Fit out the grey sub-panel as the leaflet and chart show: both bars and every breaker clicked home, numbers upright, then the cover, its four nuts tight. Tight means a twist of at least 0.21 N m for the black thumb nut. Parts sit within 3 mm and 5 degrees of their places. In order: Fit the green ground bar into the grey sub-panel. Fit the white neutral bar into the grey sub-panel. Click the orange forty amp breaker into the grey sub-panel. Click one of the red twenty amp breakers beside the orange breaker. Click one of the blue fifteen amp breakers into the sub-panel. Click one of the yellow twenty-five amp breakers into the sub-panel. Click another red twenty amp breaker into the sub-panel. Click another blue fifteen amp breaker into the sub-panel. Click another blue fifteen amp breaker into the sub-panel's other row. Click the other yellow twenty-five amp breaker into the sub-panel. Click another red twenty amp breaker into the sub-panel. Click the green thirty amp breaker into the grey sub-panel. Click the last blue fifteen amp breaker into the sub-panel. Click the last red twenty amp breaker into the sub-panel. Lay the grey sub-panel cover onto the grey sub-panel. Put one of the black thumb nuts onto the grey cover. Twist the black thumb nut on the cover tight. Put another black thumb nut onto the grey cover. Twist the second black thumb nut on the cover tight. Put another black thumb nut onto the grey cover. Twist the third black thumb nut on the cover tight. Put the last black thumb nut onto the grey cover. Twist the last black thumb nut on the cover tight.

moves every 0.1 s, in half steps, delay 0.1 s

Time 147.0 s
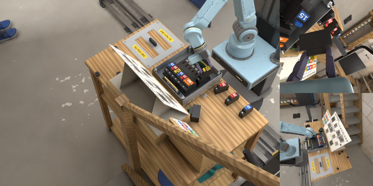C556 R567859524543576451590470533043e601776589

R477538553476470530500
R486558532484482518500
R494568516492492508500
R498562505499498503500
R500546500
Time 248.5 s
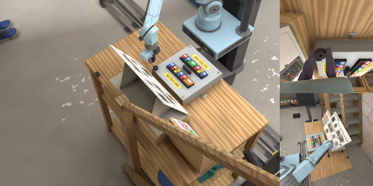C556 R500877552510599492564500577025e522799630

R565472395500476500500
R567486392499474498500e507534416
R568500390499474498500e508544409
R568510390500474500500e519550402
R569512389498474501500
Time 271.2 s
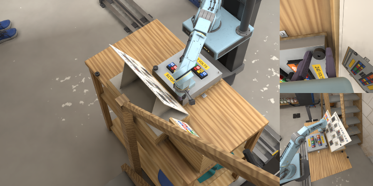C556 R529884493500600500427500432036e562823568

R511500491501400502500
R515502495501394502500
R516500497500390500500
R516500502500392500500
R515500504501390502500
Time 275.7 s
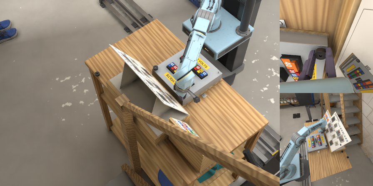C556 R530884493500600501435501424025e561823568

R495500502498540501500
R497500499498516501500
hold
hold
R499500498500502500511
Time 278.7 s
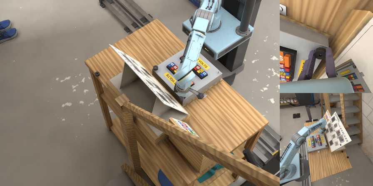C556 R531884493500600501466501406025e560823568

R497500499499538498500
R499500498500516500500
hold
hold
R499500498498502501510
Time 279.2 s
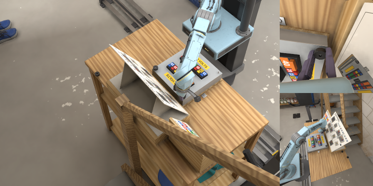C556 R530884493500600500447500415026e561823568

hold
R500500500500502500500
R500500500
hold
R499496498
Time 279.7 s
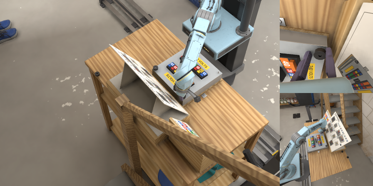C556 R530884493500600500446500416036e561823568

R497492497
R496478500500496500500
R492462506501490502500
R478456525500472504500
R464460546501450506503
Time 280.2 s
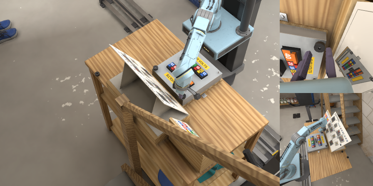C556 R529878494499600500451500413036e561823568

R449474573502428510500
R439490590503410512500
R433498601507400512500
R431500602511398515500
R431500602514398516500
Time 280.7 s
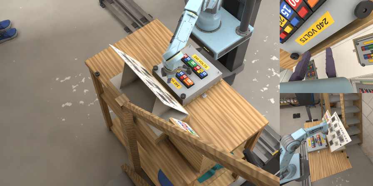C556 R513874516490599499528502404039e556804585

R430500605515398515500
R431504602517398514500
R431506602520398515500
R432512604522398516500
R432522604524400516500
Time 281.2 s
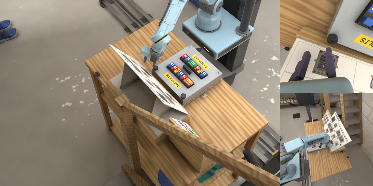C556 R494875545477597498593521471039e548792606

R430530600529402516500
R429536603531400517500
R431538602533402516500
R431538602533404516500
R431538602535404515500
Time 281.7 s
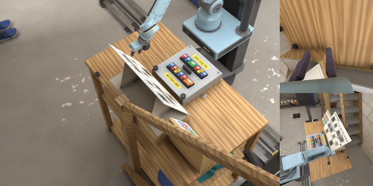C556 R475884573465594497571528564039e540789622

R430536600538408516500
R430534581537416514500
R428528555533428512500
R421520508524450509500
R418512466514472507500
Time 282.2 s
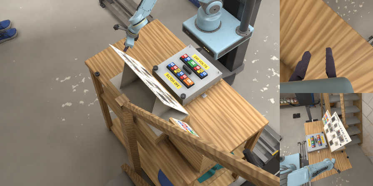C556 R455893594456590496500504600039e529793634

R416504428506488504500
R416498408
R421500404500500500500
R427500412
R433498420
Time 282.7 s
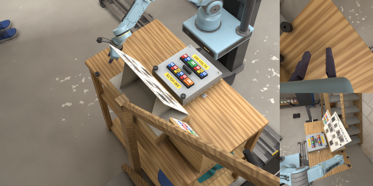C556 R433894573455589496491500600039e513810625

R442498427
R449498433
R460500448
R472498466
R486498482
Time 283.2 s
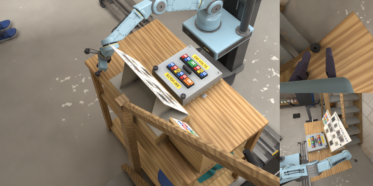C556 R418894557455589496491500600039e504831611

hold
hold
hold
R499506498
R500512496
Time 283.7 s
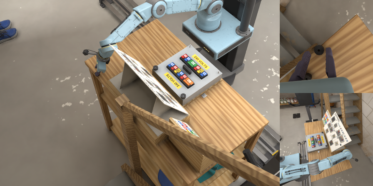C556 R417894555455589496491500600039e503835608

R500520496
R499522494
R499522494
R501518493
R500512496
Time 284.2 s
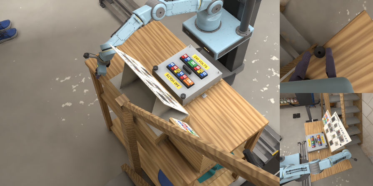C556 R417899554455589496491500600039e503838607

R500506496
hold
R499498498
R500498500500500500461
R500500500
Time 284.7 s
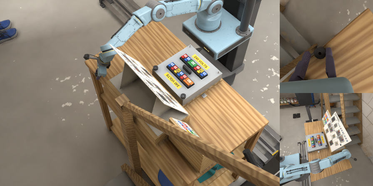C556 R417900553455589496491500600039e502840606

hold
hold
hold
hold
hold
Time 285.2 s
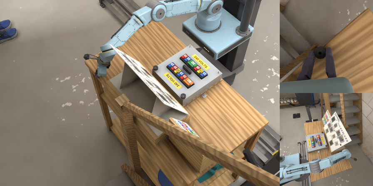C556 R417900553455589496491500600026e502840606

hold
R503490503
R508480508
R519474524
R535478541e513424549
R549480557
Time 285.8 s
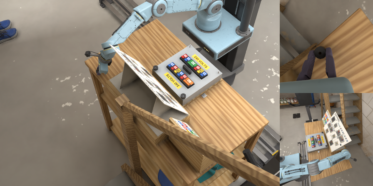C556 R420896556455589496491500600026e504833609

R556490563
R562496567
R574496570499498498500
R587492560499496498500
R598486536501492497500
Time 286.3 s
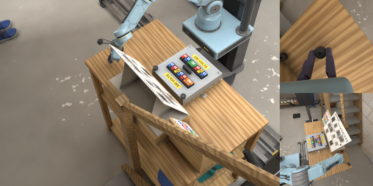C556 R438893574455589495490501599026e512810624

R605480506503488497500
R609474479503484497500
R614470461501482497500
R618468455501482497500
R618468455501482497500
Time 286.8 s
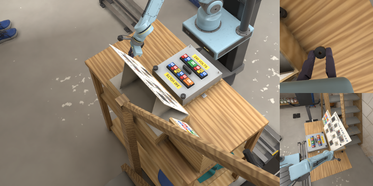C556 R468887572457590490476500597026e530793628

R618466455501480497500
R618466455501480497500
R614468457501482497500
R618472455499480498500
R618478455499480498500
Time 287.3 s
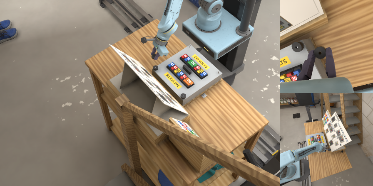C556 R500878560461590483459500591026e548783628

R616484456499482498500
R618490455500480500500
R619496457500480500500
R621500456500480500500
R618500455498480501500
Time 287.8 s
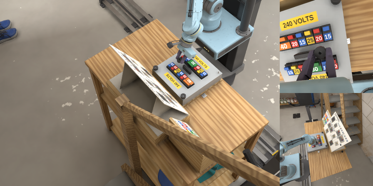C556 R533875548465590476443500582026e560779626

R621500456498480501500
R619502457498480501500
R619502457498480501500
R611504460498482501500
R594508466498486501500
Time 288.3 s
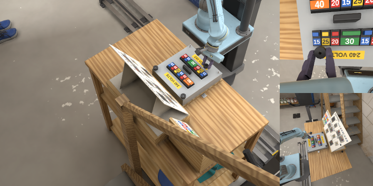C556 R565875536469590468428500570026e568780618

R569512474498488501500
R543512483
R521510493500496500500
hold
hold
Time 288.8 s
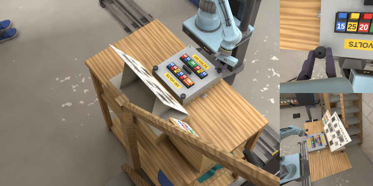C556 R579878531471589465423500564026e571783611

R500500500
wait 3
R499502503
R500506504
R500508504
R500512504
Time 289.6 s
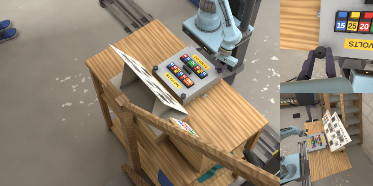C556 R579878532471589465423500564026e571783610

R500514504
R499518503
R499522503
R499524503
R499524503
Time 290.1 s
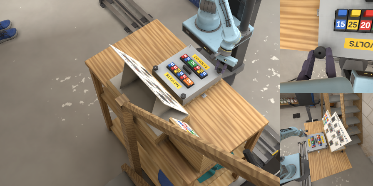C556 R579880532471588463423501564027e571783610

R499522503
hold
hold
hold
R499514503
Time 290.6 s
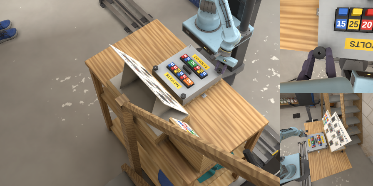C556 R579881532471588463423501564026e571783609

R502498499
R500488500
R500486500
R500486500
R501488502
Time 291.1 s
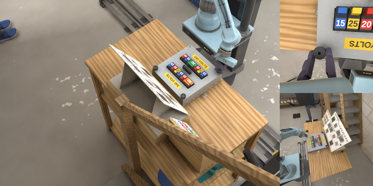C556 R579881533471589465423500564026e571783610

hold
R500498500
hold
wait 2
R498502501
R497504499
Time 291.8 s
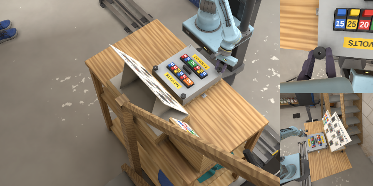C556 R579879533471589465423500564026e571783611

R499506498
R501506497
R500506500
R500506500
R503504501
